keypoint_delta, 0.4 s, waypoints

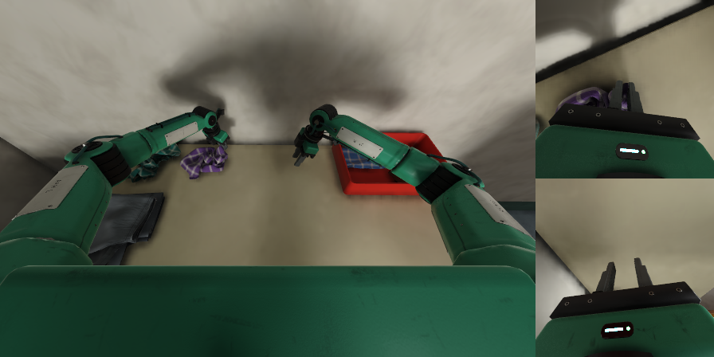R 119 566 496, -30 96 -2, 6 0 -100, 35. L -218 643 651, 14 96 22, 84 0 -54, 10. Base. Head 0 54. Camera 705, 0 82 58, 100 0 0

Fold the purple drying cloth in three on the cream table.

R500500500500500500500500500 L500483496496499502504499497 B500500500 E499500
